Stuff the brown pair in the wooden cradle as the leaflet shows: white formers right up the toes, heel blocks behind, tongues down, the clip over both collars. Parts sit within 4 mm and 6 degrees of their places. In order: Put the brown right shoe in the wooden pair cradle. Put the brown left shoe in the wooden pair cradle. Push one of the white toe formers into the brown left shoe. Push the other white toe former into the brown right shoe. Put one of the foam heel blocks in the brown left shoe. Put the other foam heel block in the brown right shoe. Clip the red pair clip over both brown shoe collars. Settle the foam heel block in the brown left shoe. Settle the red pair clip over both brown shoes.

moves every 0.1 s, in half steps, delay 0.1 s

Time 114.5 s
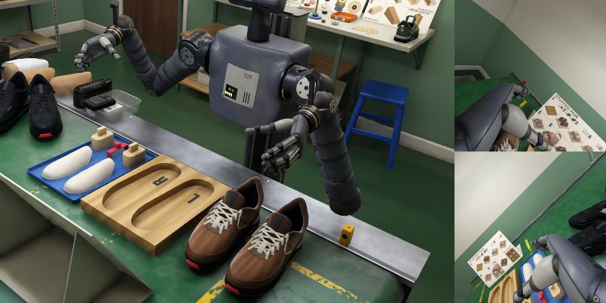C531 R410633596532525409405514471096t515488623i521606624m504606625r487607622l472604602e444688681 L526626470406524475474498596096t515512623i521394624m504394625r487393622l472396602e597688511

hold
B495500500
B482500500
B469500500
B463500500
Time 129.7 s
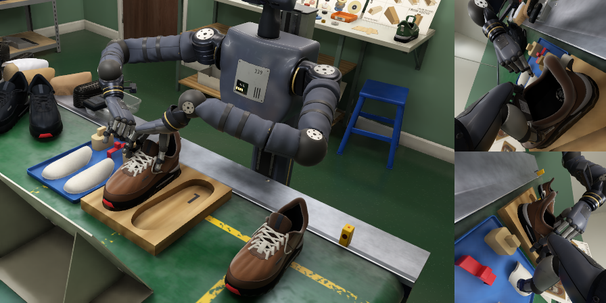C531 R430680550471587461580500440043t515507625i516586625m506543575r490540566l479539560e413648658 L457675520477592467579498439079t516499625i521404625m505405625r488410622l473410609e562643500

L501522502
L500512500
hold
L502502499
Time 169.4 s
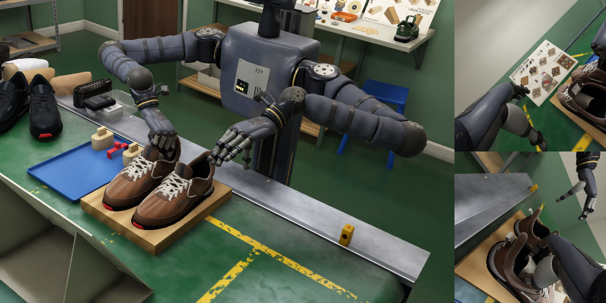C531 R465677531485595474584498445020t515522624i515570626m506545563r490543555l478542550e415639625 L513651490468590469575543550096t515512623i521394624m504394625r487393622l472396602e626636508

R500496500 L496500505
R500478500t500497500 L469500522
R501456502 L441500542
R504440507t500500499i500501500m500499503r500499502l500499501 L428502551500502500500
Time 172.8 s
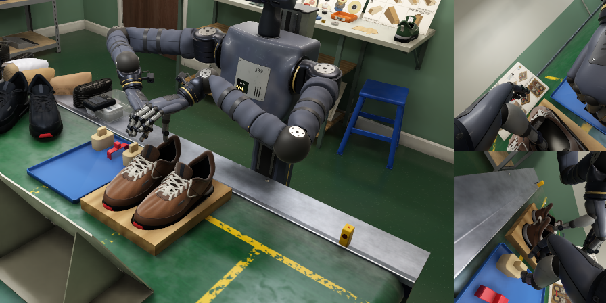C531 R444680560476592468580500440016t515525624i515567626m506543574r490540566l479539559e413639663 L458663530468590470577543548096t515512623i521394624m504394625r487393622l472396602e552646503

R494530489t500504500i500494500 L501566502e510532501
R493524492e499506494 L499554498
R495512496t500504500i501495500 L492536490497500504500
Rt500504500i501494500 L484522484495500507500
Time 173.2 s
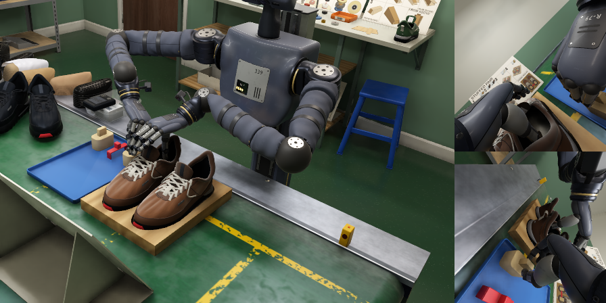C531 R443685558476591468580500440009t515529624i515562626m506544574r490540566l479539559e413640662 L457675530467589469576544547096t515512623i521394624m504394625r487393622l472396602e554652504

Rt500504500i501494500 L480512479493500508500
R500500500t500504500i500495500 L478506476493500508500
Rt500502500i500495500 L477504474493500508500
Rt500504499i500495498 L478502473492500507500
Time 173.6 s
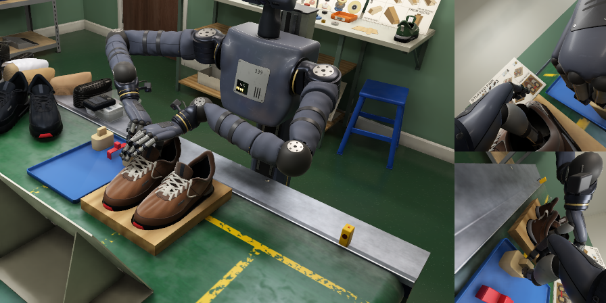C531 R443685558476591467580500440004t515532625i516557626m506544574r490540566l479539559e413640662 L452677524462586465574551545096t515512623i521394624m504394625r487393622l472396602e555655504

Rt501508497i502491496m500500497r500500497l500501498 L480500477496500505500
Rt501509497l501500497 L487500480
R500488500t501511497i502491497m500500497r500500497l501501497 L496500484e507494496
R500474500t501510498m500500497r500500497l501501498 L507498492e511492494
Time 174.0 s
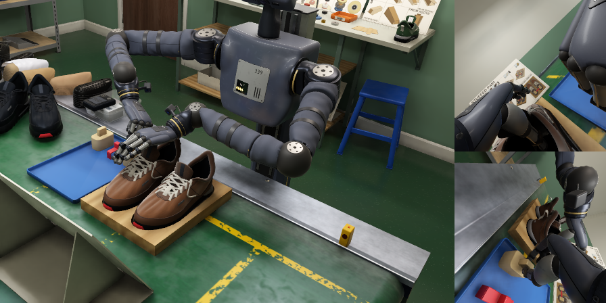C531 R443684558476591467580500440002t515533624i517556625m506544571r490540563l479539557e413640662 L449677520461584463573553544096t515513622i521394624m504394625r487393622l472396602e555654504

R502468499m500500497r500500497l500500498 L517494507500500500500e509494495
R503468501i501490497m500500497r500500497l500500498 L520488521503500496500
R502466499 L509460516505500493500
R502466499m500500497r500501497l500501498 L496434500507500492500
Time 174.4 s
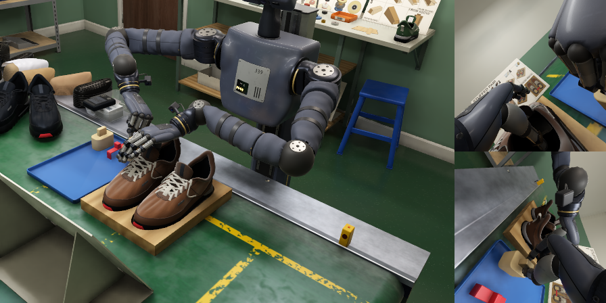C531 R443677558476591467580500440002t515533624i516556626m506544568r491540560l479540554e412638661 L452673522463586465574550545096t515512623i521394624m504394625r487393622l472396602e555652503

R504466498 L485428485508500493500e485450494
R504464495 L482432480506500494500e485452497
R506460494m500500497r499501498l500501498 L488428482504500495500e487452498
R508456493 L498426488503502496500e495452496
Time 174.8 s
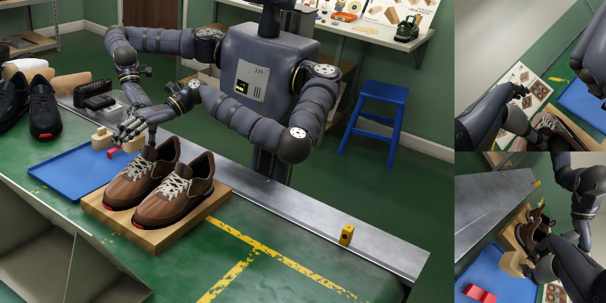C531 R444669557476591467580500440002t515533624i516556626m506544565r490541557l479541552e412635660 L449658519467589469576545547096t515512623i521394624m504394625r487393622l472396602e552641503

R510454492 L524438485500508496500
R511452492m500501499r500502499 L550458475498512492500
R514454488 L576480463495518491500
R516456487 L591496455492524490500
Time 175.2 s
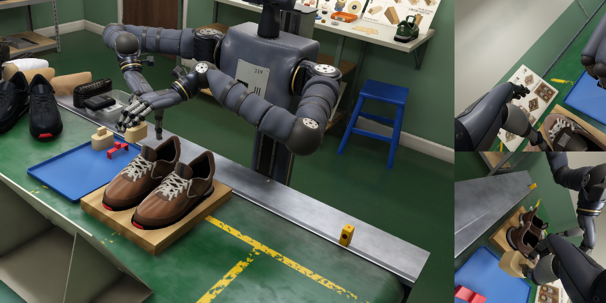C531 R446659555476591467580500440003t515533624i516556626m507545563r490543556l478542551e411632655 L459648514469590470582541539096t515512623i521394624m504394625r487393622l472396602e563636499

R516458487 L597504452492526489500e625494482
R517460486 L597506452492526489500e626494493
R521466484 L595504453492526490500e627492503
R523474480 L597504452492524490500e621496513
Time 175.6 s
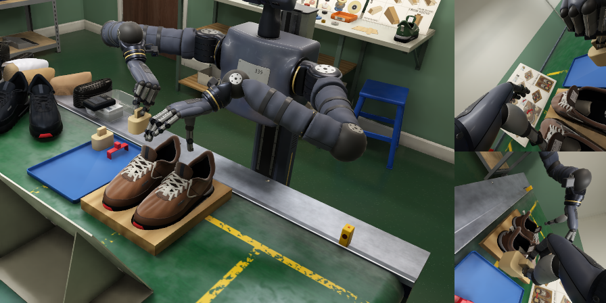C531 R450650552476591467580500440003t515533624i516556626m507545563r490543556l478542551e411629649 L480649503470591470591537520096t515512623i521394624m504394625r487393622l472396602e590635497

R528482476 L597504452492524489500e619492522
R531488474 L597506452493526488500
R532490471 L596504450493526488500
R533494473 L596504450492524489500
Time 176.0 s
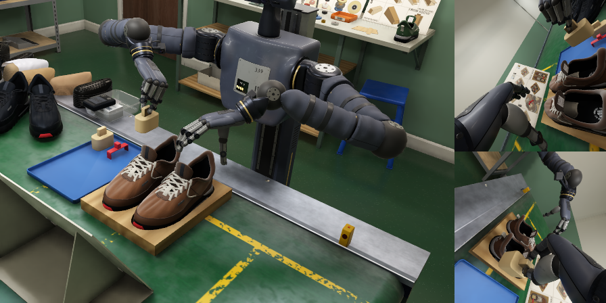C531 R456647546476592468580500440003t515533624i516556626m507545563r490543556l478542551e411626640 L501650493472591470596530500096t515512623i521394624m504394625r487393622l472396602e615633503

R536496469 L596504450492524489500
R537500468 L595504453492526489500
R537500468 L595504453492526489500
R539500467 L590506456492524490500
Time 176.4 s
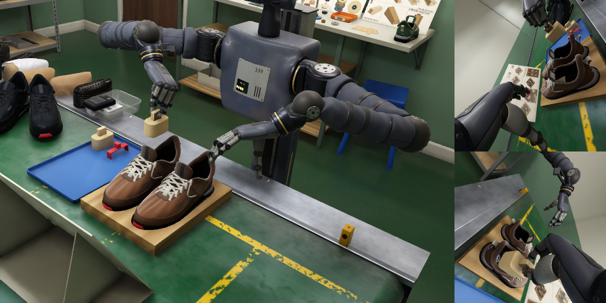C531 R464647539476592468580500440003t515533624i516556626m507545563r490543556l478542551e413625630 L522651482473591469596522480096t515512623i521394624m504394625r487393622l472396602e630633511

R539500467e514488454 L555502472496516493500
R537502468e515482457
R536502469e515490457
R537500468e518492454
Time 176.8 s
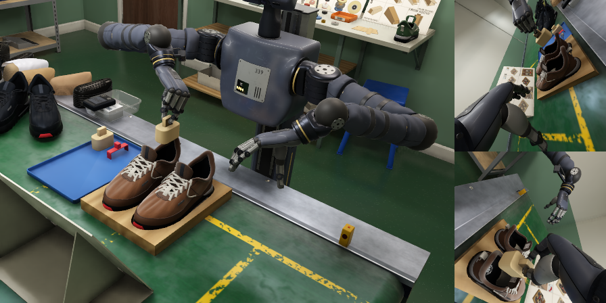C531 R473647532476592468580500440003t515533624i516556626m507545563r490543556l478542551e416622620 L529651478474591469595518473096t515512623i521394624m504394625r487393622l472396602e633633513

R539500467 L501500502
R539500467
R539502467
R537500468
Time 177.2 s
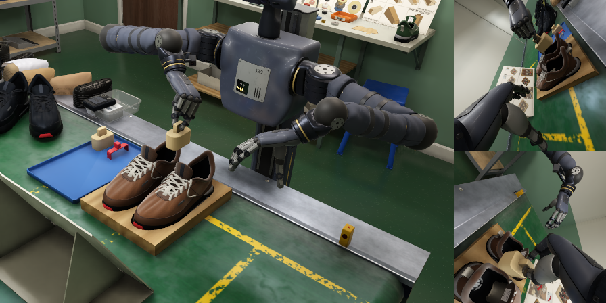C531 R481647525476592468580500440003t515533624i516556626m507545563r490543556l478542551e421621610 L529651478474592469595518473096t515512623i521394624m504394625r487393622l472396602e633633514

R537500468
R537500468
R539500467
R537500471
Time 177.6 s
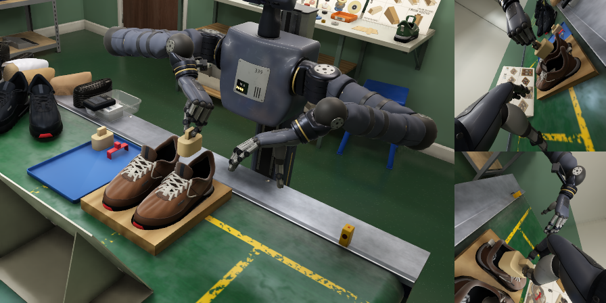C531 R489648518476592468580500440003t515533624i516556626m507545563r490543556l478542551e426619601 L529651478474592469595518473096t515512623i521394624m504394625r487393622l472396602e633633514

R523500483
hold
R498500501
R498500501
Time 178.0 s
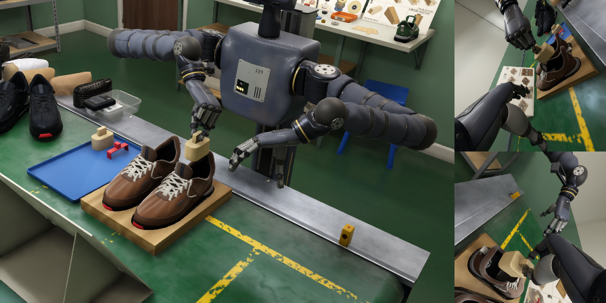C531 R492648515476591467580500440003t515533624i516556626m507545563r490543556l478542551e428619598 L529651478474592469595518473096t515512623i521394624m504394625r487393622l472396602e633633514

hold
hold
L502500499
R500500500 L501500497
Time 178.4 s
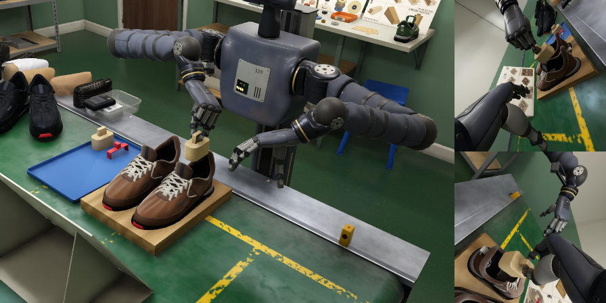C531 R492648515476591467580500440003t515533624i516556626m507545563r490543556l478542551e428619598 L529651478474592469595518473096t515512623i521394624m504394625r487393622l472396602e633633514

hold
hold
Rt502509497i501491497
hold
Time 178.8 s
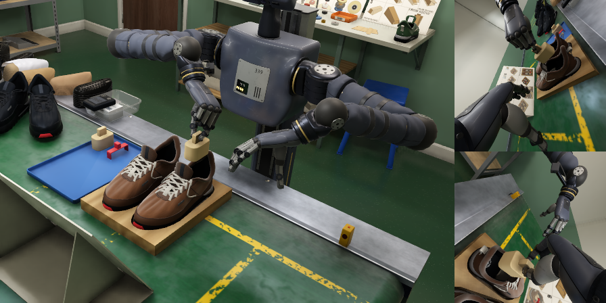C531 R492648515476591467580500440003t515533624i516556626m507545563r490543556l478542551e428619598 L529651478474592469595518473096t515512623i521394624m504394625r487393622l472396602e633633514

hold
hold
R502530499499500498500e496512502
R502562499498498496500e491534505
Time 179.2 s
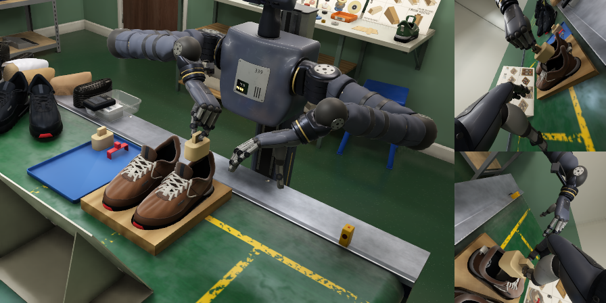C531 R492650515476591467580499440003t516533624i516556626m507545563r490543556l478542551e428620598 L529651478474592469595518473096t515512623i521394624m504394625r487393622l472396602e633633513

R500572500498498496500e487542509 L500500500
R498568501498500496500
R500562500
R503556501
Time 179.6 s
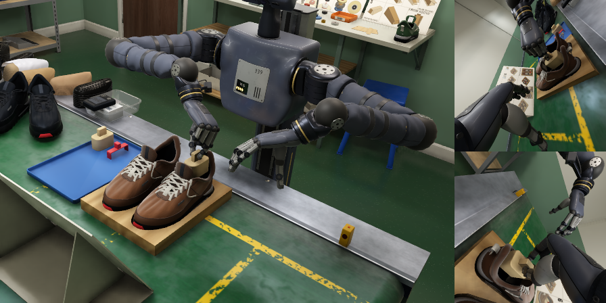C531 R492665515479592466580497441003t516533624i516556626m507545563r490543556l478542551e426629600 L529651478474592469595518473096t515512623i521394624m504394625r487393622l472396602e633633514

R500546500
R498536501
R498530501
R500524500
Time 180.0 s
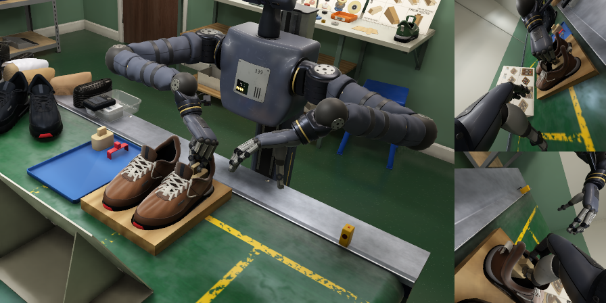C531 R492674515479592466580497441003t516533624i516556626m507545563r490543556l478542551e426634600 L529651478474592469595518473096t515512623i521394624m504394625r487393622l472396602e633633514

R500514500
hold
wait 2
R500498500t500505499i501495498
Rt500501500i500499500
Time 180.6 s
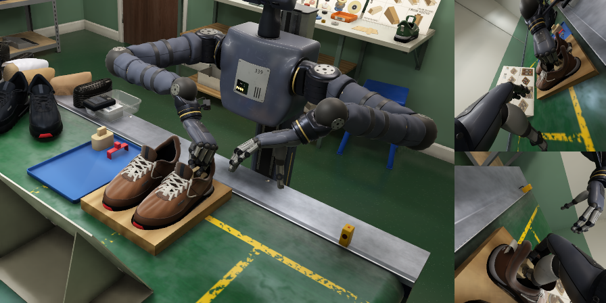C531 R492675515478592466580497441003t516533624i516556626m507545563r490543556l478542551e426635600 L529651478474592469595518473096t515512623i521394624m504394625r487393622l472396602e633633514

Rt500499500i500501500
Rt500498500i499503500
Rt500496500i499504500
R500494500t500493500i499510500m500500502r500499502l500499501
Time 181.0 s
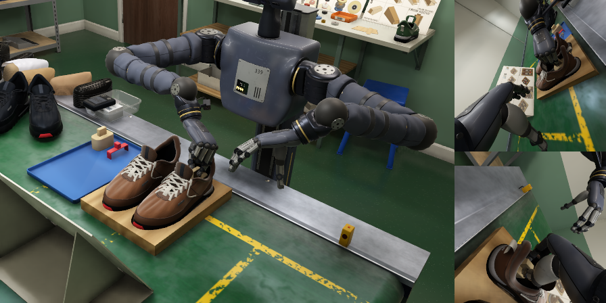C531 R492675515478592466580497441006t516531624i516558626m507545563r490543556l478542551e426635600 L529651478474592469595518473096t515512623i521394624m504394625r487393622l472396602e633633514

R501476502t500485500i499516500m500498504r500498504
R502454504t500489500i500514499m500499507l500498505
R503436510t500494500m500499504r500499506l500499504e497458504
R502430517m500500506
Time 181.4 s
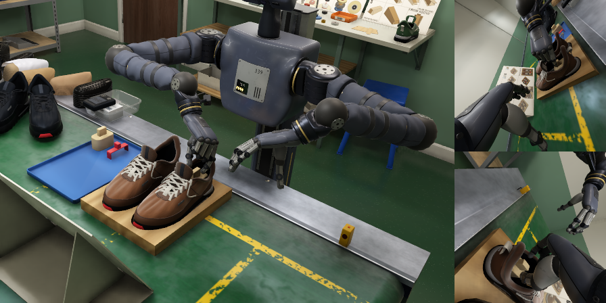C531 R493669515479592466580497441026t515518624i515574626m507543568r490541560l478540554e426630600 L529651478474592469595518473096t515512623i521394624m504394625r487393622l472396602e633633514

R482446535m500500505r500499504l501499503
R457468551r500500502l501499503
R435486561r500500502
R422498566501500502500r500500502l500500502
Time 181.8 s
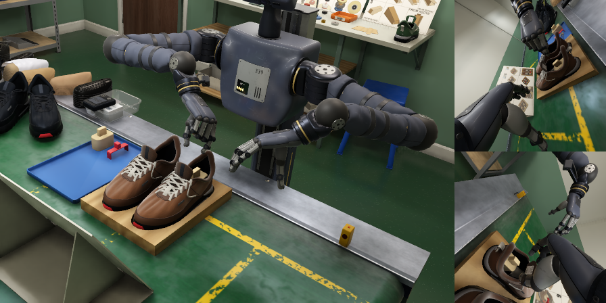C531 R487658524478591466580497441027t515518625i515576625m507543574r490540564l479539558e420626611 L529651478474592469595518473096t515512623i521394624m504394625r487393622l472396602e633633514

R418504567e460508597
R421504568501500502500e465506603
R421504568e474508603
R420504566501500502500
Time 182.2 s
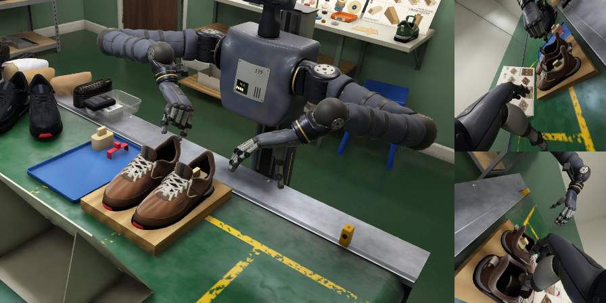C531 R470659538477591466580498441027t515518625i515576625m507544574r490540566l478539560e412628633 L529651478474592469595518473096t515512623i521394624m504394625r487393622l472396602e633633514

R422506566
R424512565503500501500
R428516560
R433518557
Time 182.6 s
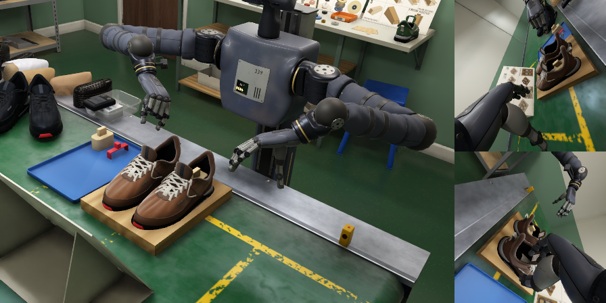C531 R453661553477591466580498441027t515518625i515576625m507544574r490540566l478539560e411632654 L529651478474592469595518473096t515512623i521394624m504394625r487393622l472396602e633633513

R435520556501500502500
R433524557e516502575
R433526557e520500574
R435524556e521500568
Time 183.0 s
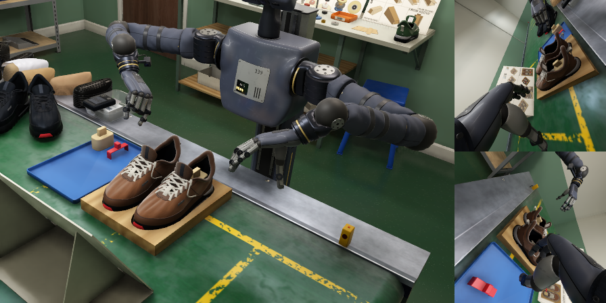C531 R438665565476591466581499441027t515518625i515576625m507544574r490540566l478539560e415633672 L529651478474592469595518473096t515512623i521394624m504394625r487393622l472396602e633633514

R434524554e523500563
R432524555501502502500
R435526556
R439524551
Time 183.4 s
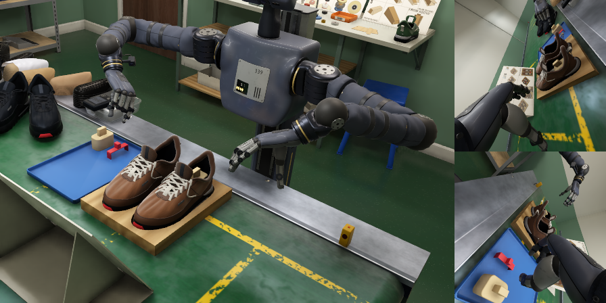C531 R424671578476591466580499440027t515518625i515576625m507544574r490540566l478539560e420633685 L529651478474592469595518473096t515512623i521394624m504394625r487393622l472396602e633633514

R461514533
hold
hold
hold
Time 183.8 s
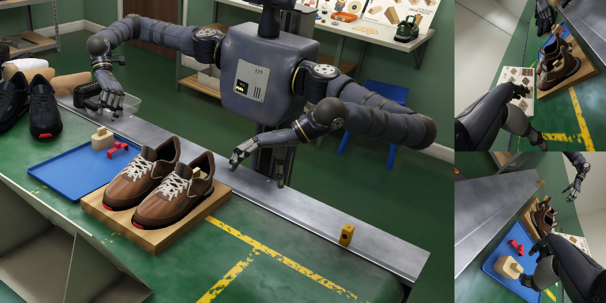C531 R417673583476591467580500440027t515518625i515576625m507544574r490540566l478539560e422633688 L529651478474592469595518473096t515512623i521394624m504394625r487393622l472396602e633633514

hold
hold
hold
R494520494t500505500i500496500
R490538485
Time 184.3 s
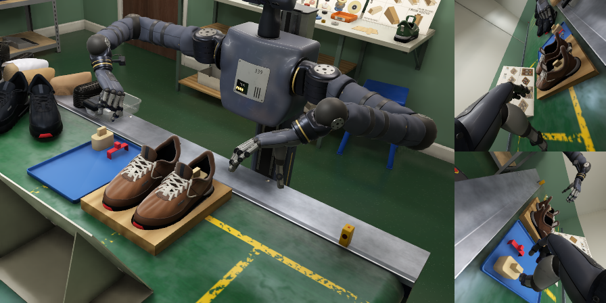C531 R417674583475591467580500440027t515518625i515576625m507544574r490540566l478539560e421633688 L529651478474592469595518473096t515512623i521394624m504394625r487393622l472396602e633633514

R487542484t500505500i500496500
R489536488t500505500i500496500
R492528490i500496500
R495524491t500504500i500496500
